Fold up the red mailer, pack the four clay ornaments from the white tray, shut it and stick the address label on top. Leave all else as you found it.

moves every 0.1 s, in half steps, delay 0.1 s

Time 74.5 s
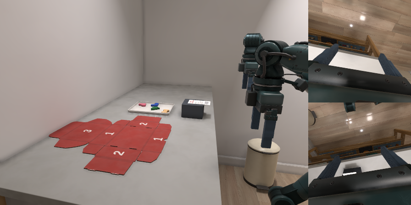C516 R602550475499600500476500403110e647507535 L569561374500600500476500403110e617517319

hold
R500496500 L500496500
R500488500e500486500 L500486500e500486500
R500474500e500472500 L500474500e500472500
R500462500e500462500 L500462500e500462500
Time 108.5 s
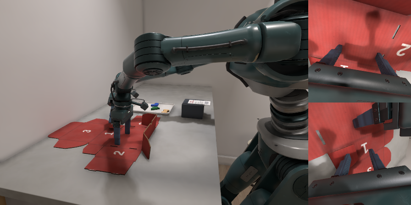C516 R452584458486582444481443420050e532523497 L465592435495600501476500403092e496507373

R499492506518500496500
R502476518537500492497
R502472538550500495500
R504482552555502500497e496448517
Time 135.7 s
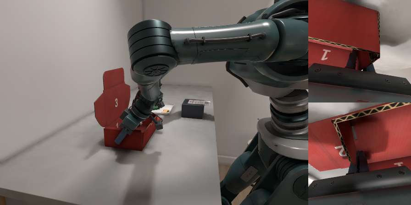C516 R477590469473596506476500403003e539508516 L464586418444582515476501403016e496503346

hold
hold
hold
hold
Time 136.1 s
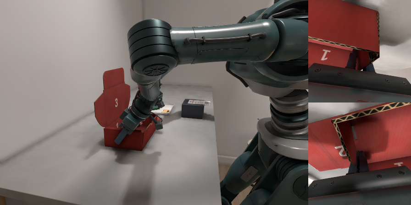C516 R477590469473596506476500403003e539508516 L464586418444582514475500403015e496503346

hold
L493502497500500500496
hold
hold
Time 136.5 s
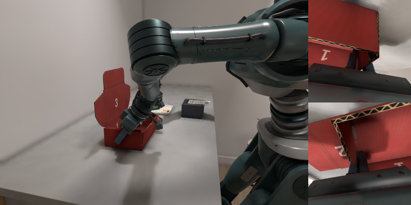C516 R477590469473596506476500403003e539508516 L464586418444582514475500403015e496503346

L494502499498500500497
hold
L494500499500500500497
hold
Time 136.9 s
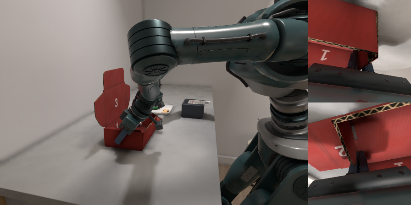C516 R477590469474596506476500403003e539508516 L464586418444582514475500403012e496503346

hold
L494502501500500500497
hold
L494504501
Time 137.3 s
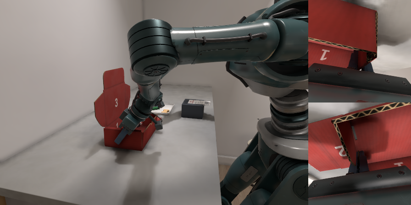C516 R477590469473596506476500403003e539508516 L464586417444582514476500403010e496503345

L494512501
L494522499
L494530501
L496540499
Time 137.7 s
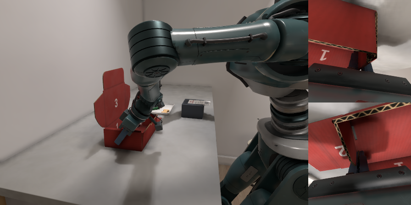C516 R477590469474596507476500403003e538508516 L464586417444581514476500403009e496504345

L496546501499500496500
L496550501
hold
hold
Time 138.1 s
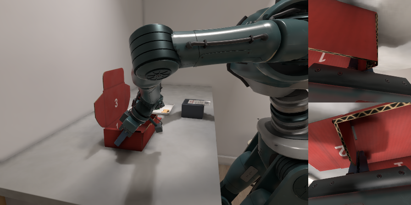C516 R477590469473596506476500403003e538508516 L464588417443581514476500403009e496506346

L496544501
L496544501
hold
hold
L498546498
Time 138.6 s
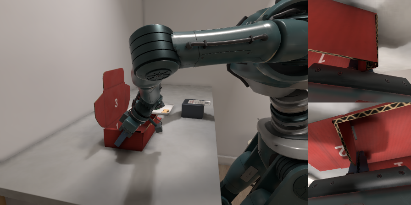C516 R477590469473596506476500403003e538508516 L464588417444582514476500403009e496506346

L499548494
hold
Le501518504
hold
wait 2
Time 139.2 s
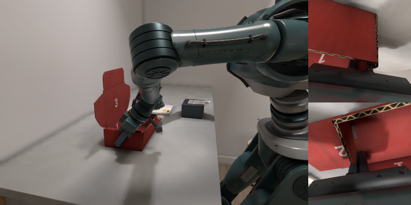C516 R477590469473596506476500403003e538509516 L464588417444582514476500403009e496505346

L499552494
L498556492500502500496
L498556492500502500508
hold
hold
